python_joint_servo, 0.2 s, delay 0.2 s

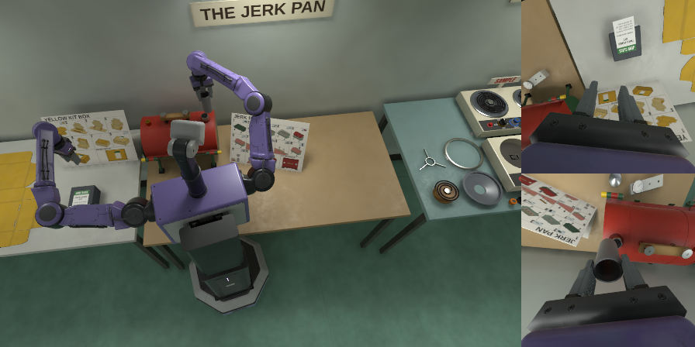R joints 131 17 55 66 -12 -109 66, 581 -128 453, 0 0 -100, -9 100 0, 46. L joints 130 82 65 90 -36 -132 21, 455 516 382, 0 0 -100, 57 82 0, 38. Torso joints 795. Base. Camera -503 -68 1591, 46 -14 -88, -30 -95 0
right.servo_j([2.278, 0.297, 0.954, 1.144, -0.205, -1.909, 1.153])
right.gripper.move(0.046)
left.servo_j([2.271, 1.427, 1.131, 1.570, -0.635, -2.301, 0.371])
left.gripper.move(0.038)
torso.move(0.795)
base.move(0.000, 0.000, 0.000)

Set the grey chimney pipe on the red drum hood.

right.servo_j([2.230, 0.236, 0.940, 1.121, -0.237, -1.820, 1.168])
right.gripper.move(0.036)
left.servo_j([2.271, 1.428, 1.131, 1.570, -0.633, -2.303, 0.372])
